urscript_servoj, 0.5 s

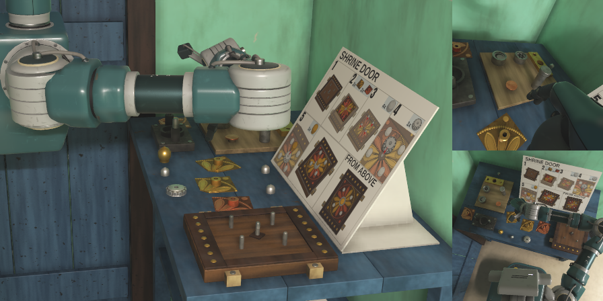R joints 93 24 -96 112 66 -50 61, 451 152 95, -14 20 -97, 74 67 3, 96, tips 15 -12 123, 24 105 124, 6 106 125, -10 40 66, -21 39 60. Torso joints 593. Base. Camera 37 -1331 653, 25 89 -37, 97 -26 3
servoj([1.6267, 0.4142, -1.6789, 1.9621, 1.1518, -0.8750, 1.0587])
rq_move(0)
set_thumb([0.015, -0.012, 0.123])
set_index([0.024, 0.105, 0.124])
set_middle([0.006, 0.106, 0.125])
set_ring([-0.010, 0.040, 0.066])
set_little([-0.021, 0.039, 0.060])
set_torso([0.593])
set_base([0.000, 0.000, 0.0000])

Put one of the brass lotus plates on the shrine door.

servoj([1.7864, 0.2530, -1.8659, 1.9442, 1.0994, -0.8598, 1.0948])
set_middle([0.005, 0.106, 0.125])
set_ring([-0.010, 0.040, 0.067])
set_torso([0.592])
